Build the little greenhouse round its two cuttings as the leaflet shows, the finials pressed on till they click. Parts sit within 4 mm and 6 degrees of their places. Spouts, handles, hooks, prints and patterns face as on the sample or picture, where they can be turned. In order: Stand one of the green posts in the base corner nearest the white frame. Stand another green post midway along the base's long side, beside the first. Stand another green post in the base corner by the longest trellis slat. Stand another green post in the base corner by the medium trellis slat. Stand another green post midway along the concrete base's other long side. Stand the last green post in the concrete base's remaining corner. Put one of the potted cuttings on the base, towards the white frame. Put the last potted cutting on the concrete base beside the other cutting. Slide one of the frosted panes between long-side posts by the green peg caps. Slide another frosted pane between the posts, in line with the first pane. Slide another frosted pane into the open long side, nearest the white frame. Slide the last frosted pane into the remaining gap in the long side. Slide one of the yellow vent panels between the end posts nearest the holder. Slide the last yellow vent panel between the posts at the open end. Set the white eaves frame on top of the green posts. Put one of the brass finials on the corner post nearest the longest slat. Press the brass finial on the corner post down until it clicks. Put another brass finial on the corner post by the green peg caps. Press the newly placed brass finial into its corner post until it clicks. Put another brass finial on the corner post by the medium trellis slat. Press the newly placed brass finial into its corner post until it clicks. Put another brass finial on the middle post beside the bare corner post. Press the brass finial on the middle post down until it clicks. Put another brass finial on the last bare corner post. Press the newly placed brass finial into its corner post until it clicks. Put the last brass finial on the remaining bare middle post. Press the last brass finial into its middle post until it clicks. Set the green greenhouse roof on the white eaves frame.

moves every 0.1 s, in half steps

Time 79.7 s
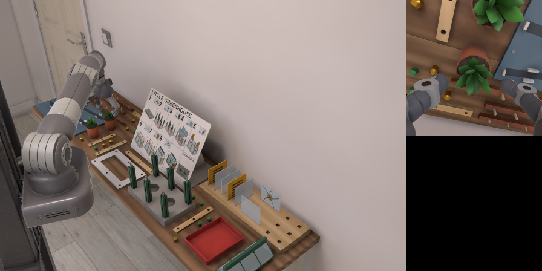C535 R376778708506599511419498558069t500453676i530624657m500545678r470624657e385682606

R500552500
R500546500
R500532500t500504500m500496500
R500516500t500505500m500495500
hold
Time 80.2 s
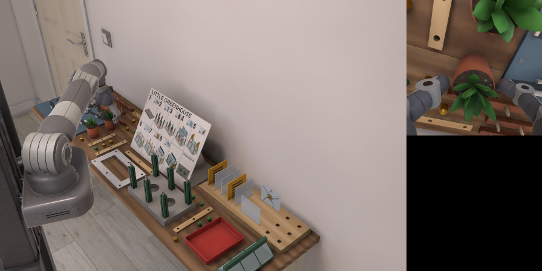C535 R376788708506599511419498559063t500456676i530624657m500542678r470624657e383690607

R500500500t500505500m500495500
R500502500t500505500m500495500
Rt500505500m500495500
R500502500t500505500m500495500
Rt500499500m500495500
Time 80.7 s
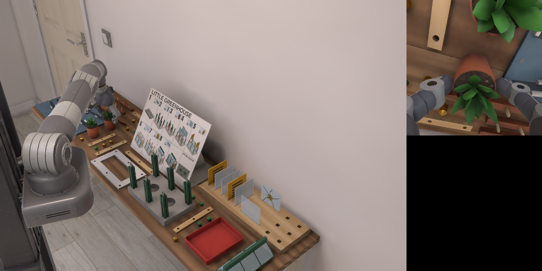C535 R376788708506599511419498558053t500461676i530624657m500537678r470624657e383690607

R500502500t500502500
Rt500506499i500495504m500490498r500495505
Rt500512498i500493506m500484496r500493506
Rt500513497i500492506m500483495r500493506
Rt500513497i500492506m500482495r500492506
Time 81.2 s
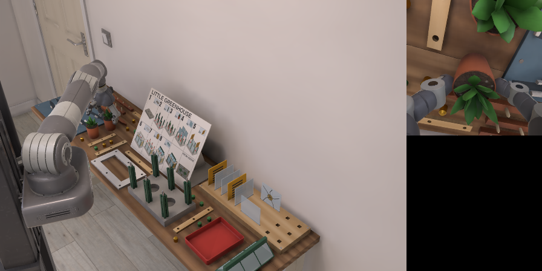C535 R376788709506599511419498558050t500462676i530617663m500535678r470618663e383690607

R500496498i500492506r500492506
R500472498i500492505r500492506
R502440500i500492505r500492505
R502410500i500492505r500492505
R502396498i500492505r500493504e509440495
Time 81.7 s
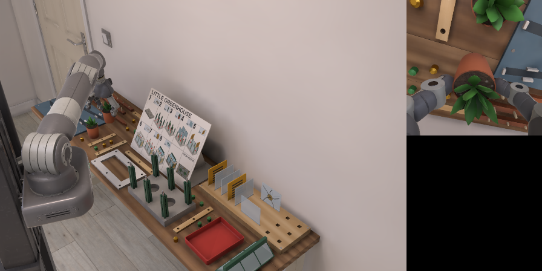C535 R376774708506599512419498558050t500462676i530606671m500535678r470606671e385681606

R500394498i500492505r500492504e507444493
R503404492i500491504e509442489
R514432472498502500500r500494503
R529462448498504500500i500495502r500494503
R539480432498504500500
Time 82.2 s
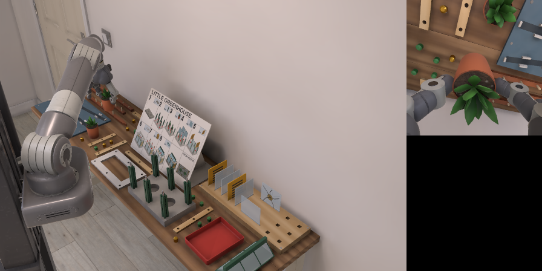C535 R380755701506599511420498560050t500462676i530595676m500535678r470597676e391661601

R546486419498504500500
R550490408496504503500
R552492404496504503500
R554494404496506503500
R551494402496506503500
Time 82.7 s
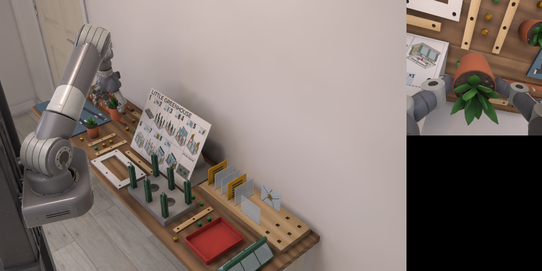C535 R394753675505599510423498563050t500462676i530594676m500535678r470595676e406639585

R554492404496504501500e542444438
R554492404496504501500
R554492404496506503500
R552492404496506503500
R552492406496504503500
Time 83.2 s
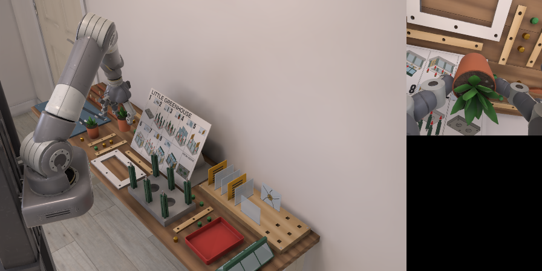C535 R408751648504600508426498567050t500462676i530594676m500535678r470595676e415624567

R554494406496504503500
R554494406496506501500
R554492406496506501500
R552492404496506503500
R554492404
